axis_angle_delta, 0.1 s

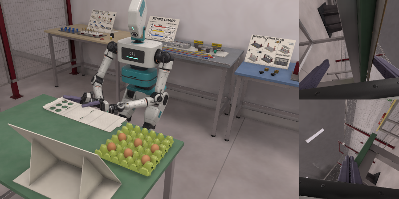R 604 -270 810, 71 -63 32, 1 -45 -89, 2. L 627 -77 739, 84 -54 -1, 1 -1 100, 128. Base. Camera 1740 986 1613, -79 -41 -45, -48 88 4

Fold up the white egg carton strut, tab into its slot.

right position: 0.1 0.1 0.2; rotation: -1.00 0.03 0.00 12.1; gripper: 0.0
left position: 0.0 0.3 -1.2; rotation: 0.48 0.84 0.23 1.8
base: 0.0 0.0 0.0
